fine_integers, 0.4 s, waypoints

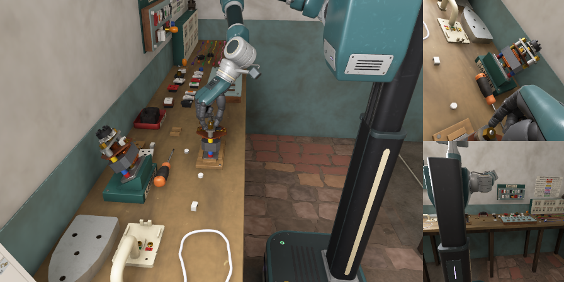R 430 84 934, 0 -1 -100, 82 57 0, 9, tips 15 29 124, 16 65 125, 6 43 74, -10 40 66, -21 39 60. Base. Camera 347 924 1375, 8 -86 -51, -100 -10 0
43000,8428,93405,14505,27819,-112,943,1514,2940,12433,1558,6475,12514,589,4291,7353,-1012,4008,6583,-2148,3887,5955,0,0,0

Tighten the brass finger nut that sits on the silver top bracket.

43136,8599,93465,8308,30349,-10,470,1454,3291,12369,1494,6214,12467,589,4391,7453,-1012,4008,6683,-2130,3904,5913,1,4,1
